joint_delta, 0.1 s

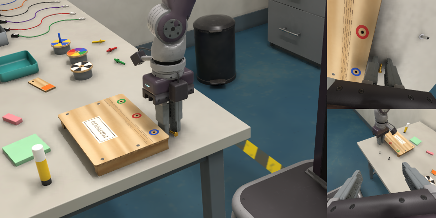R joints 25 39 41 120 -68 -60 140, 354 -131 216, 47 66 -58, 88 -40 26, 94. L joints -6 76 32 42 -2 26 106, 538 144 14, 8 1 -100, -99 -15 -8, 19. Torso joints 873. Camera 868 920 543, -33 -80 -50, -90 43 -9

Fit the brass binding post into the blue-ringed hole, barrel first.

L500499501501500499500499
